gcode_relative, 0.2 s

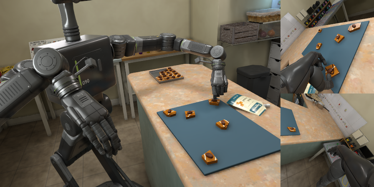R 402 -267 1132, 0 0 -100, 100 0 0, 96, tips 15 -12 123, 21 106 124, 4 106 125, -13 107 122, -28 104 102. L 454 425 953, 0 -1 -100, -39 92 -1, 18, tips 17 -24 106, 17 -70 108, 6 -44 74, -10 -40 66, -21 -40 59. Base. Camera 781 -538 1458, -58 69 -42, 79 60 -10

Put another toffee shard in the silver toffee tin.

T2 G91 G1 X3.8 Y-2.8 Z-6.4 A0.2 B0.0 C-1.7 S18.6
